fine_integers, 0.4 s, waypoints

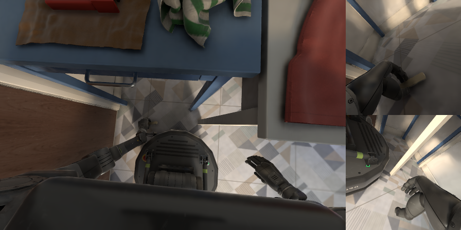R 111 -380 358, -7 -5 -100, 82 57 -8, 50, tips 15 14 124, 21 79 125, 4 79 125, -13 79 122, -27 82 110. L 292 245 29, 4 -7 -100, -97 -24 -2, 18, tips 15 -27 125, 24 -60 126, 6 -61 125, -10 -43 55, -22 -42 51. Base. Head 5 55. Camera 300 5 973, 8 5 -100, 8 -100 -5
11111,-38043,35777,-14332,-27498,1114,5008,1466,1406,12426,2107,7905,12518,412,7924,12536,-1253,7941,12178,-2740,8162,10967,29230,24491,2878,24473,-19171,1083,1759,1453,-2748,12482,2423,-5960,12567,649,-6054,12530,-971,-4333,5543,-2207,-4188,5092,0,0,0,874,9576

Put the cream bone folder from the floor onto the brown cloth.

11130,-38048,35740,-14242,-27537,1190,5006,1468,1385,12426,2104,7911,12516,418,7894,12530,-1251,7959,12180,-2734,8180,10964,29405,24703,4779,24501,-19123,1124,278,1557,-4107,12167,2274,-5441,12416,586,-5607,12396,-981,-4358,5528,-2175,-4189,5091,35,-2,6,873,9573
